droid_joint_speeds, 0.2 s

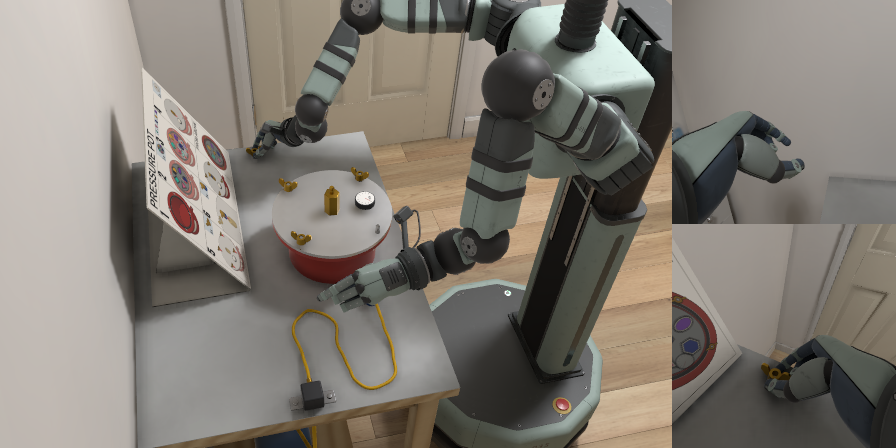R joints 93 23 43 79 66 37 78, 596 -333 12, 62 -2 -79, -2 -100 1, 6, tips 14 26 105, 13 52 106, 6 37 62, -9 34 55. L joints 138 7 -28 129 -50 71 0, 551 312 261, 80 -20 -57, -56 -59 -58, 13, tips 13 -21 104, 13 -58 105, 6 -37 62, -8 -34 55. Torso joints 713. Base. Camera 677 952 1101, -14 -67 -73, -98 21 0

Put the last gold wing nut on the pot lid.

[0.27, 0.10, 0.04, 0.32, 0.20, -0.01, 0.08, 1.00, 0.005, 0.046, -0.015, 0.006, -0.043, -0.015, 0.000, 0.000, -0.016, 0.000, 0.001, -0.012, -0.01, -0.03, -0.04, 0.01, -0.07, 0.01, -0.02, 0.83, 0.000, 0.000, 0.000, 0.000, 0.000, 0.000, 0.000, 0.000, 0.000, 0.000, 0.000, 0.000, 0.001, 0.000, 0.000, 0.00]
